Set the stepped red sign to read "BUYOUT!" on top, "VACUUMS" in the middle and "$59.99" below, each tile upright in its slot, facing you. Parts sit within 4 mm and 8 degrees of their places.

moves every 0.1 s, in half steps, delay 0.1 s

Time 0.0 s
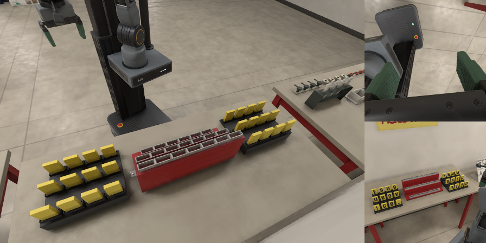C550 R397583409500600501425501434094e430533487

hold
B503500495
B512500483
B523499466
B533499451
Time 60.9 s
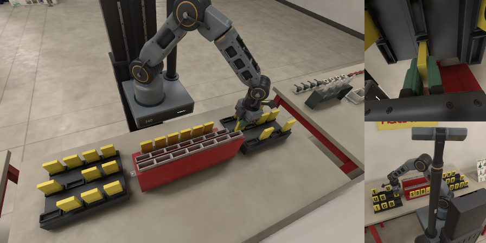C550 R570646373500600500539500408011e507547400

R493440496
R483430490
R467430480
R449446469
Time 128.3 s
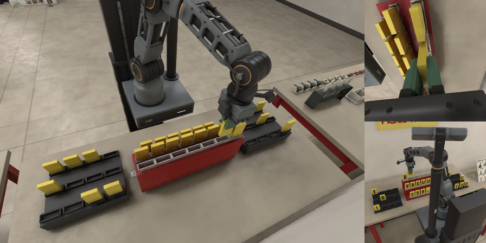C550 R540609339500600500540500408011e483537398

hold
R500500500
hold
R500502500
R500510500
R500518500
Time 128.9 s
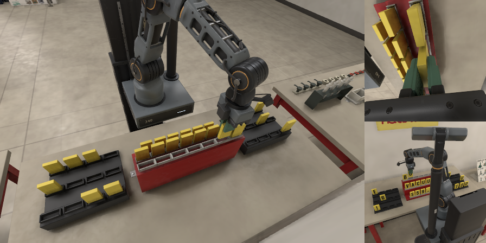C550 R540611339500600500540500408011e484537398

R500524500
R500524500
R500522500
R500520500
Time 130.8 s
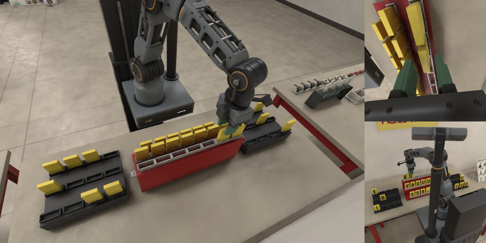C550 R539610338500600500540500408032e484537398

R443468475
R425494466
R412512461
R406520458
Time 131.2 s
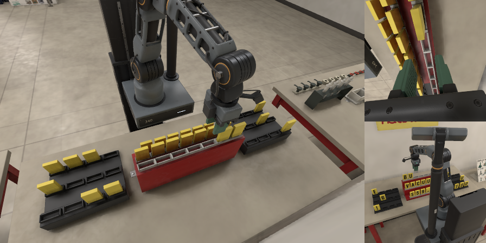C550 R526605332500600500540500408032e478536400

R403524456
R403526456
R405524457
R403524456
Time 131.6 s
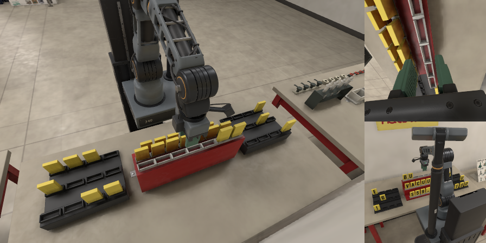C550 R505610323501600501540500408032e474535398

R403524456
R403526456499500502500
R405524457
R403526456
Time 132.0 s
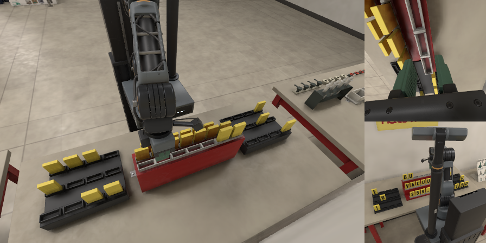C550 R485615314501600500540500408032e470536393

R405528457
R407534456
R413542459
R422550463
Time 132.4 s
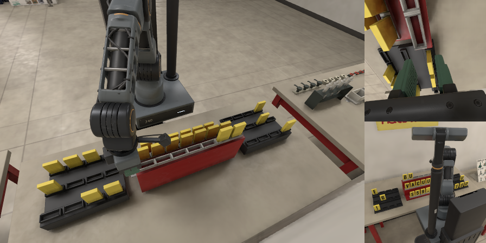C550 R465621305501600500540500408032e465540385

R436552471
R452550476
R470536484
R486518492
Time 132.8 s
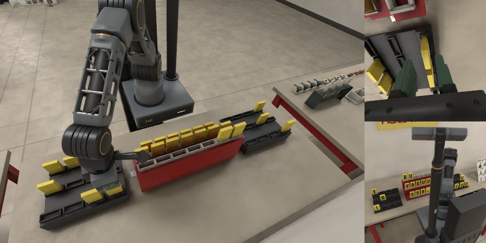C550 R453632299501600500540500408032e461544376

hold
hold
R500520500
R500538500500500500482
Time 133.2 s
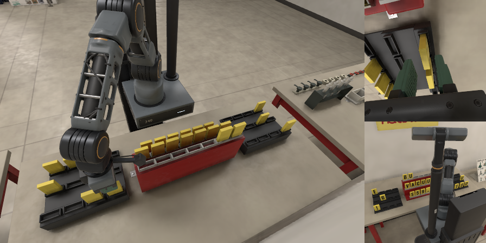C550 R452633299500600500540500408032e460546375

R500546500
R500540500
R500524500
hold
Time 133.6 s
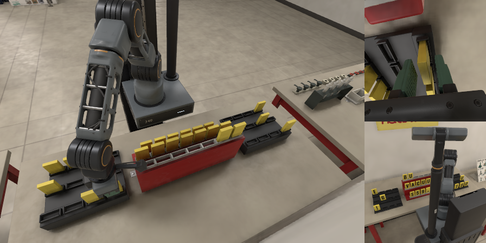C550 R452642299500600500540500408032e459548371

hold
hold
R500500500500500500473
hold
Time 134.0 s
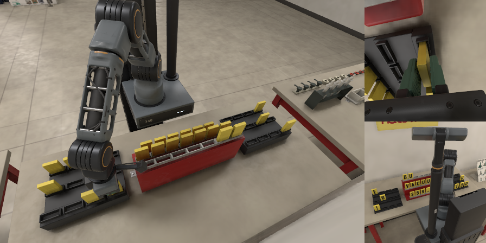C550 R452642299500600500540500408013e459548371

hold
R500498500
R500488500
R502474501
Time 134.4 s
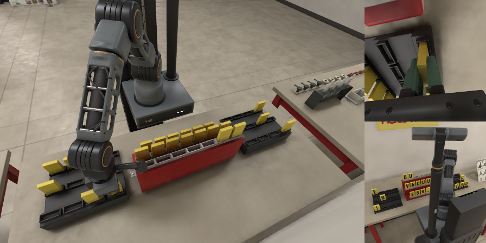C550 R452642299500600500540500408011e459548371

R503452502
R510432503
R518412509
R527406514
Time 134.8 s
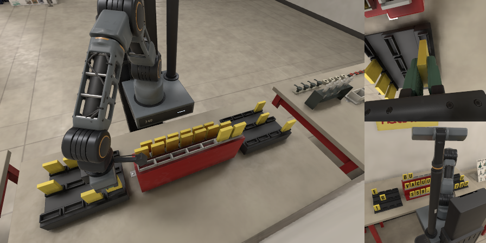C550 R453630299500600500540500408011e460545375

R540410519
R553422525
R569440530
R577462535
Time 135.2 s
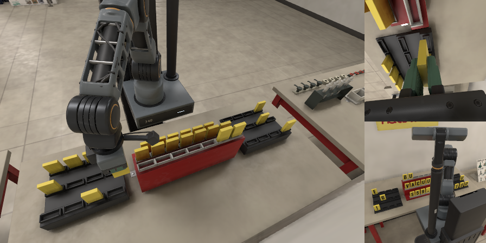C550 R463612304500600500540500408011e463540385

R587482538
R595494543
R597502544
R597504544
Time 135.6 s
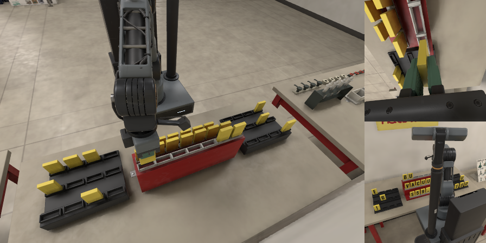C550 R481609312500600500540500408011e468537392

R599506545
R599504545
R599504545
R598504543
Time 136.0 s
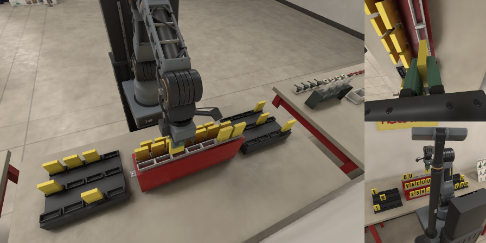C550 R502609322499600500540500408011e472535397

R596506542
R588506539
R575506534
R557506525
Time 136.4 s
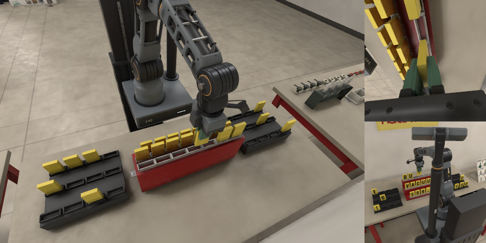C550 R521610331499600500540500408011e477536399

R531504514
hold
R500500500
hold
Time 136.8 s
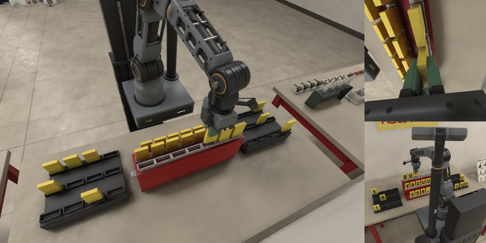C550 R527611333500600500540500408011e479536399

hold
R498510499
R498518499
R498524499
R500524500
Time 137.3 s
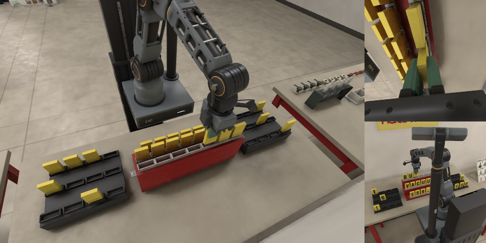C550 R527613333500600500540500408011e479536398

R500524500
R500518500
R500510500
hold
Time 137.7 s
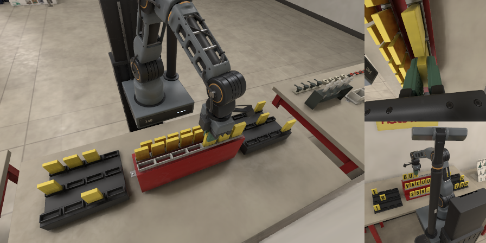C550 R527618333500600500540500408011e480537397

hold
R500502500500500500510
R500502500500500500508
hold
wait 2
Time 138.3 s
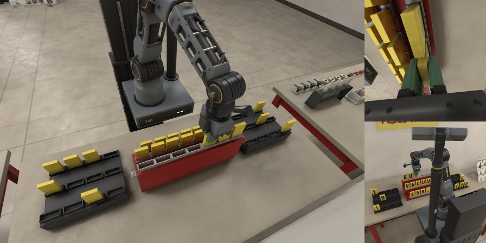C550 R527618333500600500540500408019e480537397

hold
R500492500500500500513
R500482500
R497464498
R494446499
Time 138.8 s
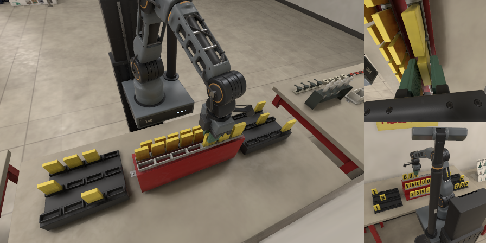C550 R527617333500600500540500408019e480537397

R479440499
R460450497
R434472493
R415502491
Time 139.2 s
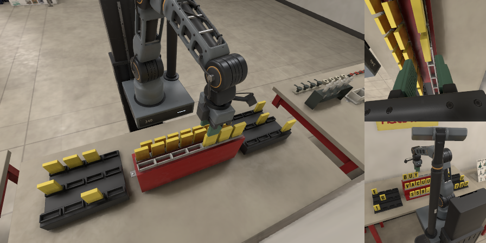C550 R523606333500600500540500408032e476535401

R403520491
R397528489
R392532489
R392534489
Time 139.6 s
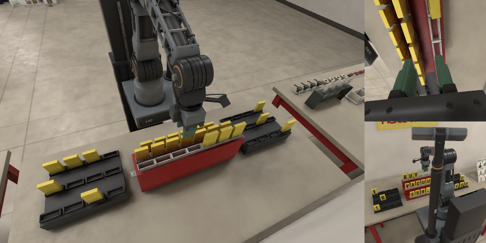C550 R503608331500600500540500408032e470534405

R395532488
R395532488
R392534489
R392534489
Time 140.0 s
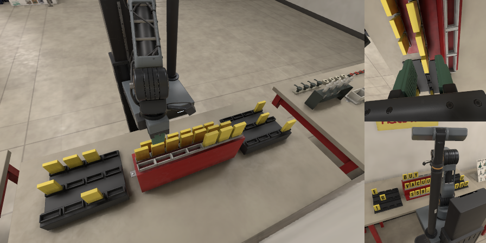C550 R481615328501600500540500408032e467533406

R392534489
R393532487
R392532489
R392532489
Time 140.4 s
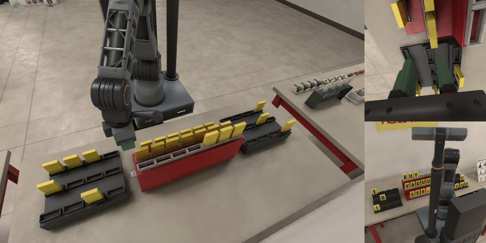C550 R458622326501600500540500408032e463534402

R392534489
R393534487
R393532487
R392532486
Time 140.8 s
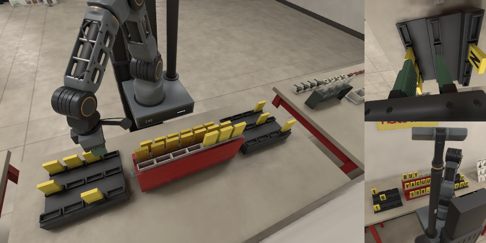C550 R436629324501600500540500408032e457536394

R392532489
R392534489
R395534488
R400532489
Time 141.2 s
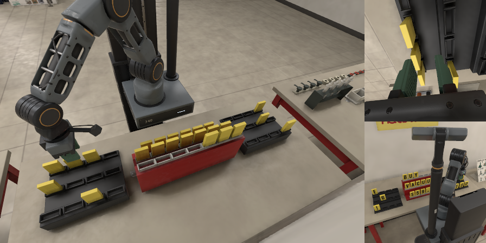C550 R414635322501600500540500408032e447541386

R410530490
R428526492
R455518494
R479508497501500503500
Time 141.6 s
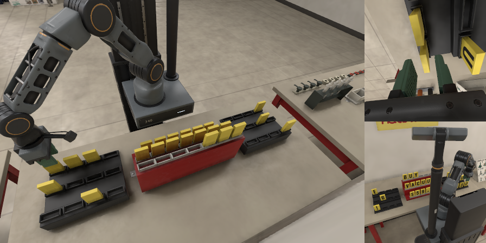C550 R395641320501600500540500408032e437548380

hold
hold
R502522497
R502540497500500500482
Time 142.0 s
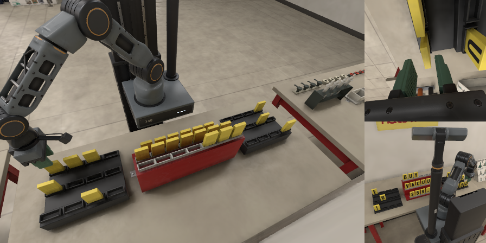C550 R392642320500600500540500408032e435550379

R502548497
R500538500
R500524500
hold
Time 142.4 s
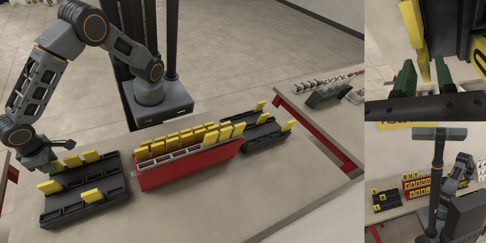C550 R393651319500600501540500408029e433553375

hold
R500498500499500502486
hold
hold
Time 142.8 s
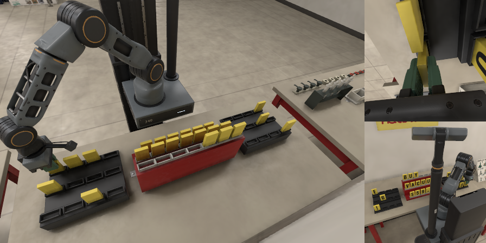C550 R393652319500600500540500408012e433553375

hold
R500498500
R500488500
R500472500
R500448500
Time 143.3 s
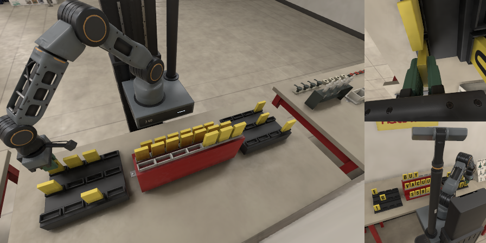C550 R393650319499600500540500408011e434553376

R502428501
R512412500
R525410501
R549424504501500498500
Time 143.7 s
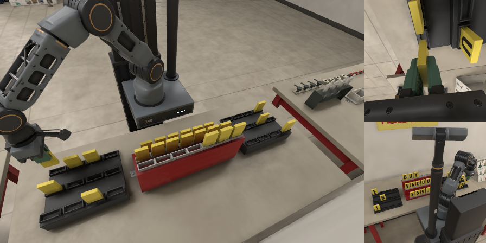C550 R394635319499600500540500408011e437548380

R569442506
R590458505
R604468506
R611474509
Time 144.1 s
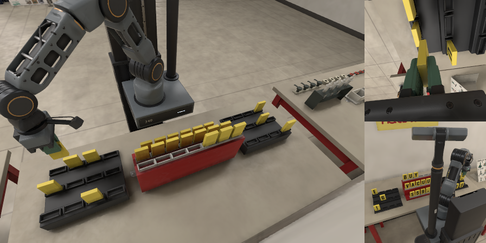C550 R410623320500600500540500408011e447541388

R611474509
R610474508
R610476508
R610476508
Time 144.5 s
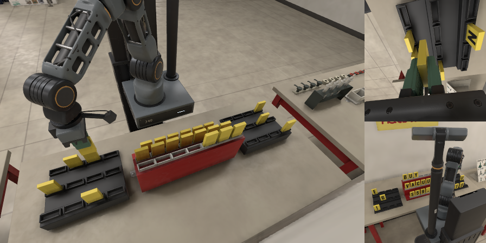C550 R433617322499600500540501408011e457536396

R610476508
R613480507
R613484507
R611488506499500497500
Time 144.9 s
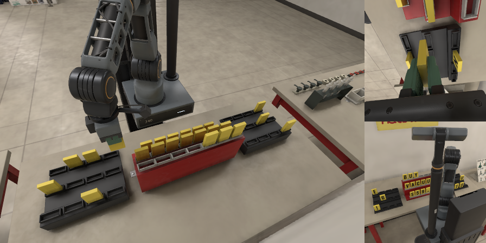C550 R456613324499600500540501408011e463534403

R613492507
R614496508
R615496506
R614498505
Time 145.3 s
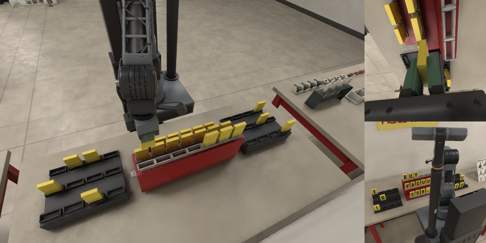C550 R480611326499600500540500408011e466533405

R614498505
R611500506
R604502506
R586504505
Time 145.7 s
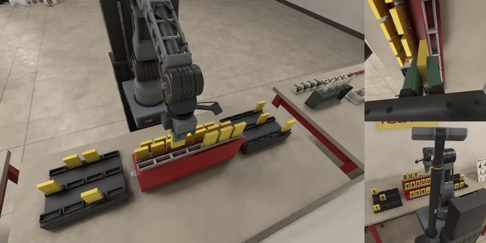C550 R503610327499600500540500408011e471534402

R566504502
R538502502
hold
hold
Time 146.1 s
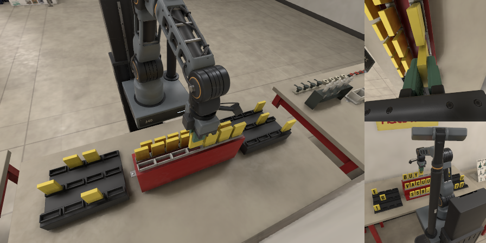C550 R515611328500600500540500408011e475536399

hold
R499512497
R498520499
R498526499
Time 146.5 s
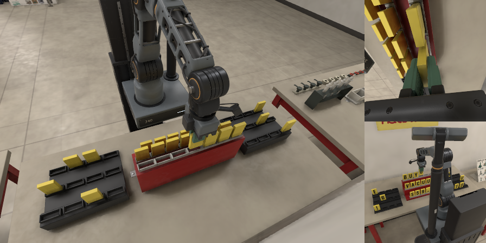C550 R514612328500600500540500408011e475536398

R500524500
R500522500
R500518500
R500512500
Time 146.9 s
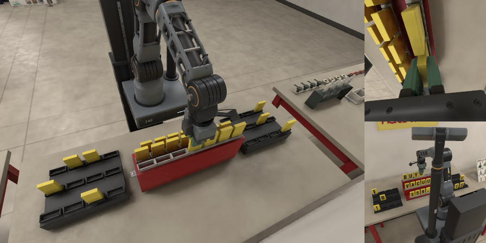C550 R514617328500600500540500408011e476536397

hold
hold
R500502500500500500510
R500502500500500500508
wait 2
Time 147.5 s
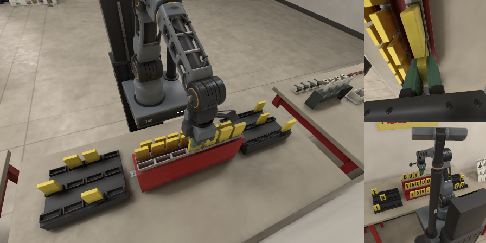C550 R514618328500600500540500408011e476536397

hold
hold
R500492500500500500513
R500480500
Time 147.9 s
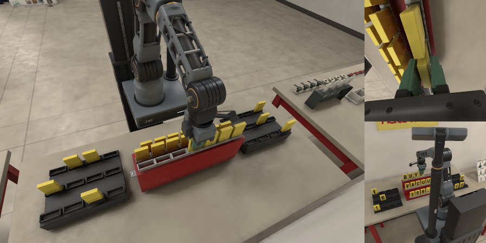C550 R514618328500600500540500408019e476536396

R497464498
R492446498
R478440494
R457450490
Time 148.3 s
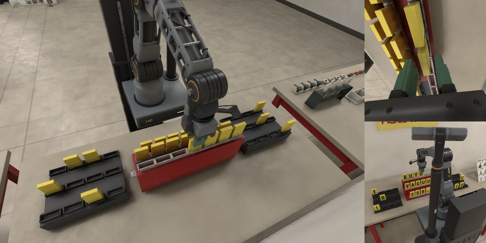C550 R514611327500600500540500408032e475536399

R435476484
R413504478
R401524475
R394530474
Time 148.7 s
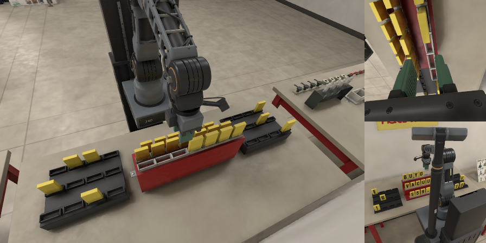C550 R501605324500600500540500408032e471534401

R393532473
R393534473
R392536475
R394536474
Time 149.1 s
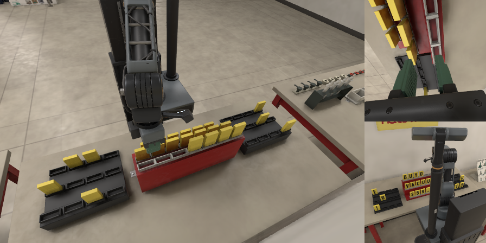C550 R478612319501600500540500408032e467535398

R393534473
R393534473
R392534475
R392534475
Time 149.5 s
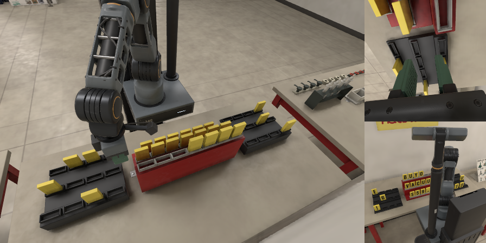C550 R456619313501600500540500408032e462537391

R393534473
R393536473
R393536473
R393534473
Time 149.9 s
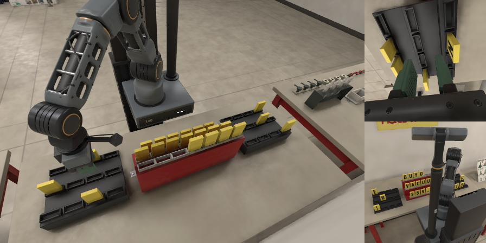C550 R433626308501600500540500408032e454542382

R395534472
R399534474
R411532477
R430526481
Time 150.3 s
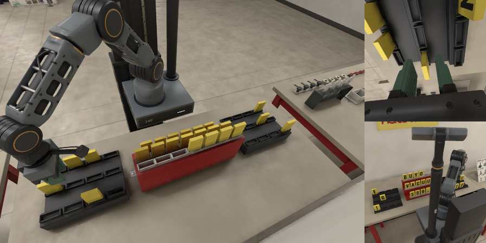C550 R411633303501600500540500408032e444550373

R454520487
R481510493
R494502499
hold
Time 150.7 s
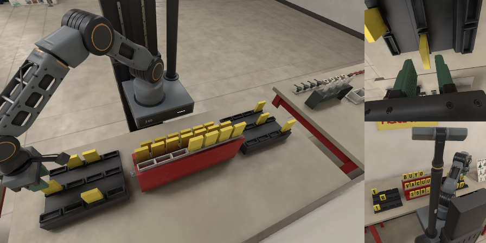C550 R401638300501600500540500408032e438556369

hold
R503520499
R504540498500500500482
R501548498
